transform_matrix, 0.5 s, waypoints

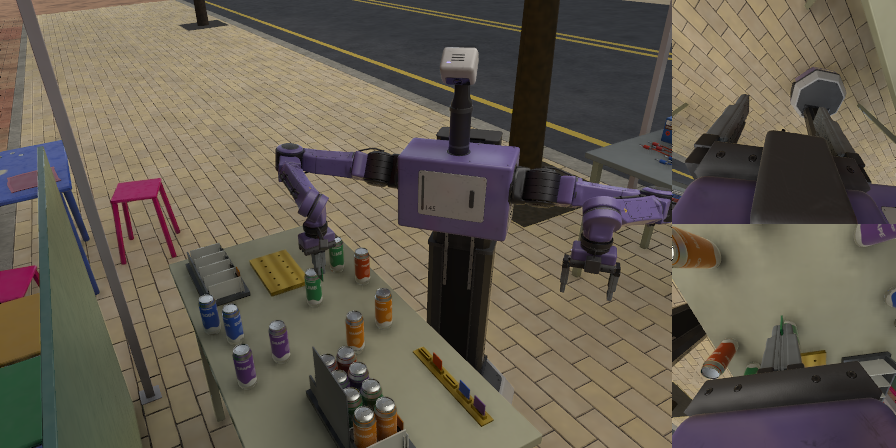R 410 -312 177, 1 2 -100, 77 -64 0, 3. L 351 389 230, 0 0 -100, 0 -100 0, 94. Base. Camera 1557 291 1057, -79 -37 -49, -40 92 -6
right matrix: 0.644 0.765 0.008 0.410 0.765 -0.644 0.015 -0.312 0.017 -0.004 -1.000 0.177; gripper: 0.003
left matrix: 1.000 0.002 0.002 0.351 0.002 -1.000 0.001 0.389 0.002 -0.001 -1.000 0.230; gripper: 0.094
base: 0.000 0.000 0.000

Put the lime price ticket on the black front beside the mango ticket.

right matrix: 0.644 0.765 0.001 0.368 0.765 -0.644 0.005 -0.520 0.004 -0.003 -1.000 0.174; gripper: 0.000
left matrix: 1.000 0.002 0.002 0.351 0.002 -1.000 0.002 0.389 0.002 -0.002 -1.000 0.230
